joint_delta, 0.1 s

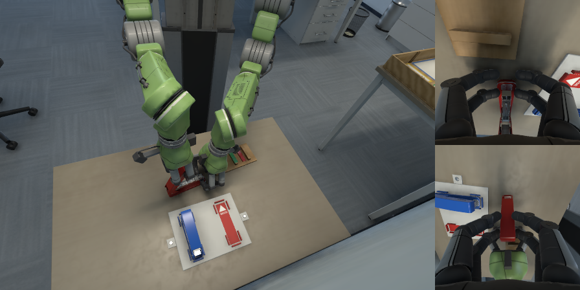R joints -11 -16 67 57 130 136 -60, 481 -112 120, 0 2 -100, -94 -35 -1, 16, tips 19 -17 145, 18 15 144, -18 20 146, -18 -20 146. L joints -26 -6 30 73 156 105 14, 452 -29 6, 9 -22 -97, 94 35 1, 23, tips 18 19 130, 18 -20 130, -18 -20 131, -18 20 131. Torso joints 751. Base. Camera 782 -106 669, -56 17 -81, 15 98 11

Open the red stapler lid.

R531508516482490512460484t500527485i500464477m500457473r500543472 L499502497495499498502499t500501499i500500500m500496503r500503502 B500500500
